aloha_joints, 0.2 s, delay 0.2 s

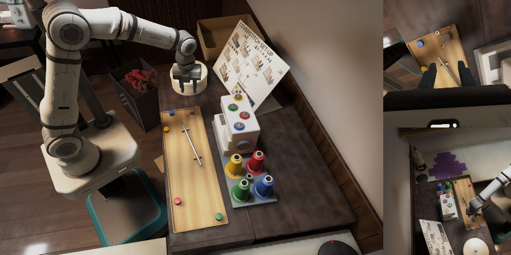R joints -86 22 102 0 56 -52, 95 514 1066, 0 1 -100, 66 75 1, 42. Torso joints 537. Base. Camera 721 135 1762, -52 31 -80, 57 82 -5
[-1.503, 0.386, 1.776, -0.005, 0.974, -0.909, 0.38, 0.537, 0.000, 0.000, 0.000]

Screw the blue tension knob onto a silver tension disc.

[-1.632, 0.338, 1.999, -0.003, 0.802, -0.960, 0.38, 0.537, 0.000, 0.000, 0.000]
